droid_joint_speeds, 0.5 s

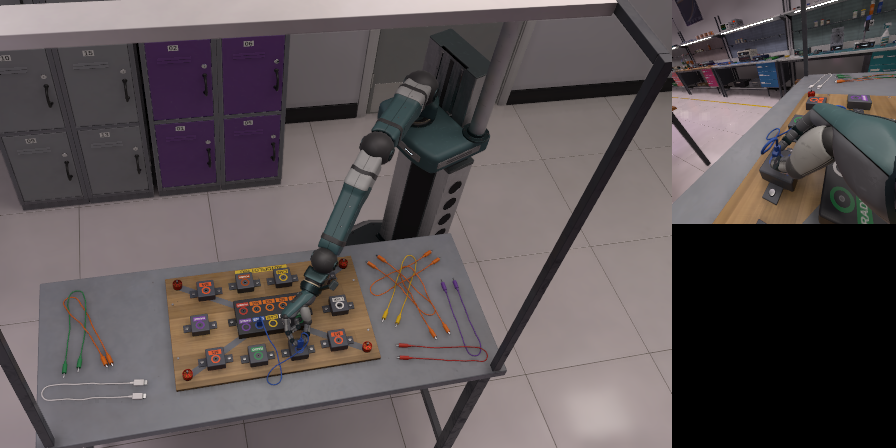R joints -29 81 49 -10 62, 770 444 65, 21 73 -65, 96 -26 2, 4, tips 12 33 124, 16 60 125, 7 45 62. Torso joints 744. Base. Camera 1408 1264 1846, -42 -48 -77, -83 55 10

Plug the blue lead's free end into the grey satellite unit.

[0.01, 0.07, -0.15, 0.08, -0.01, 1.00, 0.000, 0.000, 0.000, 0.000, 0.000, 0.000, 0.000, 0.000, 0.000, 0.000, 0.000, 0.000, 0.000]
